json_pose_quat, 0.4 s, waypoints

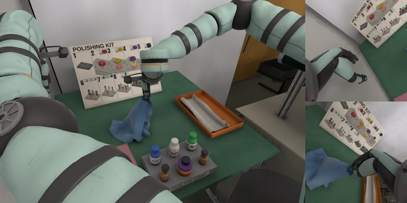R 562 -115 172, 0 0 -100, 77 -64 0, 0, tips 15 37 102, 18 49 105, 3 43 105. L 736 141 262, 2 5 -100, -94 35 0, 50, tips 13 -8 104, 18 -71 106, 3 -70 105. Base. Camera 184 277 532, 54 -61 -58, -75 -66 0
{"right": {"position": [0.562, -0.115, 0.172], "rotation": [0.000, 0.906, 0.424, 0.001], "gripper": 0.000, "thumb": [0.015, 0.037, 0.102], "index": [0.018, 0.049, 0.105], "middle": [0.003, 0.043, 0.105]}, "left": {"position": [0.736, 0.141, 0.262], "rotation": [0.022, -0.571, 0.820, 0.016], "gripper": 0.050, "thumb": [0.013, -0.008, 0.104], "index": [0.018, -0.071, 0.106], "middle": [0.003, -0.070, 0.105]}, "base": [0.000, 0.000, 0.000]}

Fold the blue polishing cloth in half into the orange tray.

{"right": {"position": [0.553, -0.141, 0.146], "rotation": [-0.001, 0.908, 0.418, -0.002], "thumb": [0.014, 0.050, 0.097], "index": [0.017, 0.037, 0.101], "middle": [0.004, 0.040, 0.102]}, "left": {"position": [0.736, 0.142, 0.262], "gripper": 0.052, "thumb": [0.013, -0.008, 0.105], "index": [0.018, -0.070, 0.106], "middle": [0.004, -0.070, 0.106]}, "base": [0.000, 0.000, 0.001]}
